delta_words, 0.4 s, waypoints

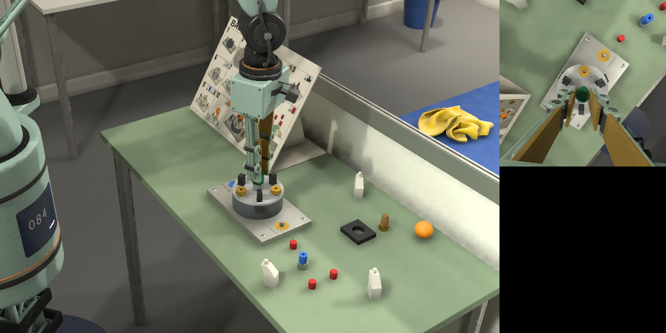R 28 814 1234, 0 100 0, -50 0 -87, 26. Base. Camera 1693, 1 55 84, 100 -1 0

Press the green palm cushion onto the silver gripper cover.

R down 9 tipnear 1 close 11 B500500500
